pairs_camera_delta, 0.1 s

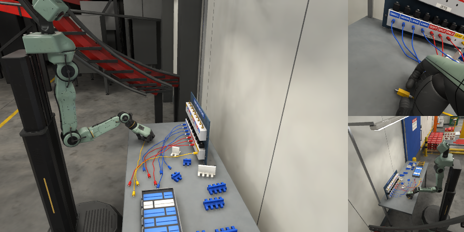R -203 175 1698, 3 74 67, 99 7 -13, 11, tips 22 35 129, 23 78 131, 8 53 88, -14 49 79. Base. Camera 885, 1 -90 -43

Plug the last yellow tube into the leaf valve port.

position x=+0 y=+0 z=-1 rotation rx=+0.2 ry=+0.9 rz=+0.4 thumb thumb_x=+0 thumb_y=+0 thumb_z=+0 index index_x=+0 index_y=+0 index_z=+0 middle middle_x=+0 middle_y=+0 middle_z=+1 ring ring_x=+0 ring_y=+0 ring_z=+0 | base forward=+0 left=+0 turn_left=+0.0
